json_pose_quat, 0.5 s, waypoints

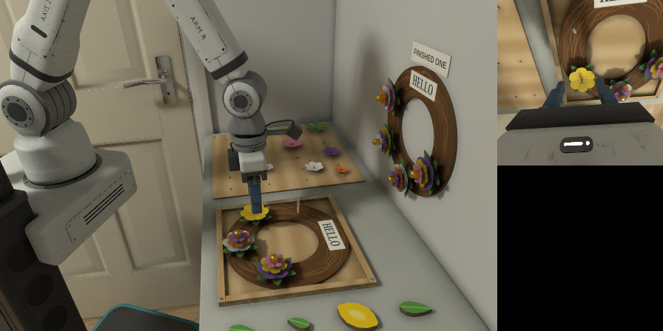R 119 -430 58, 0 -1 -100, -91 -42 0, 61. Base. Camera -473 -663 499, 81 33 -50, 33 -94 -8
{"arm": {"position": [0.119, -0.430, 0.058], "rotation": [0.003, 0.842, -0.540, 0.001], "gripper": 0.061}, "base": [0.000, 0.000, 0.000]}

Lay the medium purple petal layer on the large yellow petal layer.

{"arm": {"position": [0.302, -0.493, 0.073], "rotation": [0.004, 0.809, -0.588, 0.001], "gripper": 0.051}}
